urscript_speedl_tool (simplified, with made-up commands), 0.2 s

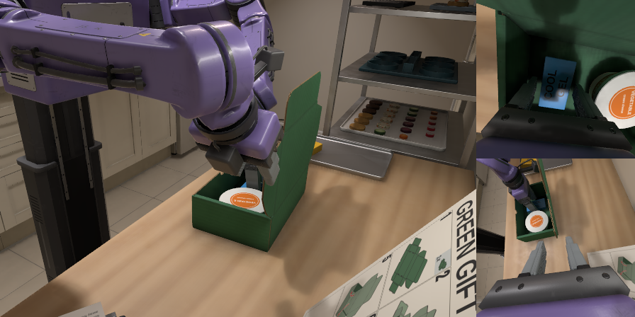R 33 231 455, 29 76 57, 89 1 -46, 40. L 72 416 734, 13 99 -6, -43 0 -90, 71. Base. Camera 443, 2 43 90, 100 -4 0

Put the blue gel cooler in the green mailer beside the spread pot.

right: speedl(in_tool([0.000, 0.000, 0.000, 0.00, 0.00, 0.00]), a=5)
right: rq_move(146)
left: speedl(in_tool([0.000, 0.002, 0.004, 0.00, 0.00, 0.00]), a=5)
left: rq_move(53)
set_base([0.000, 0.000, 0.00])
